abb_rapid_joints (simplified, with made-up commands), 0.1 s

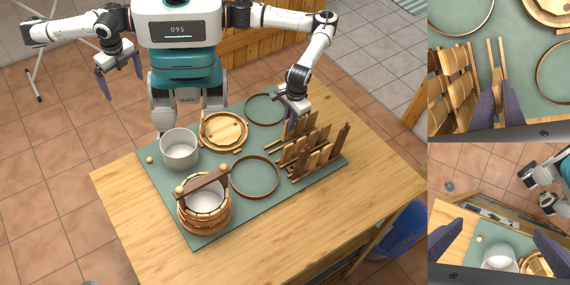R joints 115 49 -81 118 -61 106 31, 340 -190 279, 0 0 -100, -69 73 0, 128. L joints 100 74 -95 104 -86 94 -31, 422 399 128, 0 0 -100, -87 -48 0, 14. Torso joints 385. Base. Camera 1320 127 1282, -58 -1 -81, 2 100 -2
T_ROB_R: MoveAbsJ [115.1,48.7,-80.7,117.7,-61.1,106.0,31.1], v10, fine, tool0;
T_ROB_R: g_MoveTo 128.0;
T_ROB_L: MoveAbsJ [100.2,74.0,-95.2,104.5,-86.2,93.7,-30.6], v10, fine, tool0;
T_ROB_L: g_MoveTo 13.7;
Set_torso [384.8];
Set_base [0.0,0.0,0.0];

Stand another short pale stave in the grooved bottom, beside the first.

T_ROB_L: MoveAbsJ [100.8,73.9,-94.8,104.6,-85.8,94.6,-29.8], v30, fine, tool0;
T_ROB_L: g_MoveTo 0.0;
Set_base [-0.1,-0.1,0.0];
